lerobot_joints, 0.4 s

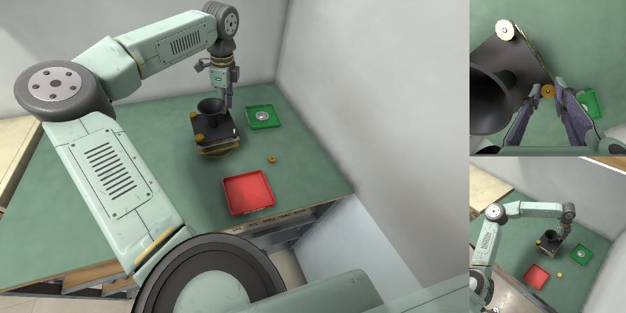R joints -33 110 88 89 70 92 -116, 754 -127 119, 0 0 -100, 86 -51 0, 24. Torso joints 597. Base. Head -15 52. Camera 229 -20 520, 60 -16 -79, -26 -96 0
{"j1.pos": -33.2, "j2.pos": 110.1, "j3.pos": 88.2, "j4.pos": 89.2, "j5.pos": 70.1, "j6.pos": 91.8, "j7.pos": -116.1, "grip.pos": 20, "t1.pos": 597.0, "forward.pos": 0.0, "left.pos": 0.0, "turn_left.pos": 0.0, "pan.pos": -15.2, "tilt.pos": 51.9}

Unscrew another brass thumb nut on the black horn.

{"j1.pos": -33.0, "j2.pos": 112.3, "j3.pos": 90.7, "j4.pos": 89.1, "j5.pos": 67.7, "j6.pos": 89.8, "j7.pos": -150.6, "grip.pos": 13, "t1.pos": 598.1, "forward.pos": -0.1, "left.pos": 0.0, "turn_left.pos": 0.0, "pan.pos": -15.2, "tilt.pos": 51.8}
